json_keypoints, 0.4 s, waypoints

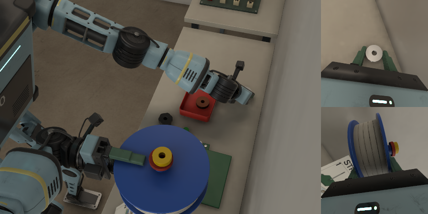R 537 -104 346, 100 6 0, 0 -1 100, 62. L 703 431 19, 32 63 -71, 89 -45 0, 47. Base. Camera 717 -392 1020, -23 54 -81, 95 32 -5
{"right": {"points": [417.4, -111.3, 345.9, 537.2, -104.0, 305.2, 537.1, -104.5, 387.0]}, "left": {"points": [665.1, 355.0, 104.1, 732.8, 416.0, 19.2, 673.1, 445.8, 19.2]}, "base": [0.0, 0.0, 0.000]}

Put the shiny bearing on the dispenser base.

{"right": {"points": [416.7, -111.2, 346.0, 537.0, -104.0, 327.9, 536.0, -104.3, 369.7]}, "left": {"points": [654.1, 338.3, 163.6, 723.2, 395.2, 78.8, 674.9, 425.5, 78.9]}, "base": [0.1, 0.2, 0.000]}
